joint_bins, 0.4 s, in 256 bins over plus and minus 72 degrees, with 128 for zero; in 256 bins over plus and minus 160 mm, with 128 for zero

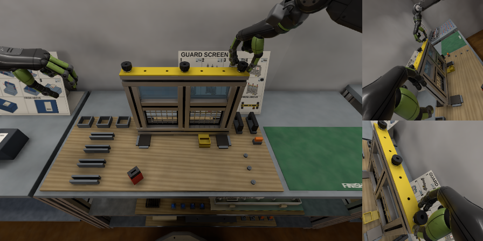R joints 114 46 -101 86 105 -60 1, 568 -187 356, 0 -1 -100, 78 62 0, 37, tips 15 21 125, 24 73 126, 6 73 125, -10 40 66, -22 39 59. L joints 112 76 -104 88 145 -68 -65, 465 322 342, 12 -32 -94, -32 88 -34, 43, tips 15 -18 125, 24 -76 125, 6 -75 125, -10 -41 66, -22 -39 60. Torso joints 459. Base. Head 0 49. Camera 101 1 626, 66 0 -75, 0 -100 0

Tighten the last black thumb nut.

106 109 162 82 152 82 33 78 128 132 128 128 123 128 128 122 129 128 128 128 128 128 128 128 128 128 128 128 128 128 115 128 128 128 128 128 128 128 128 128 128 128 128 128 128 128 128 128 128 128 128 128
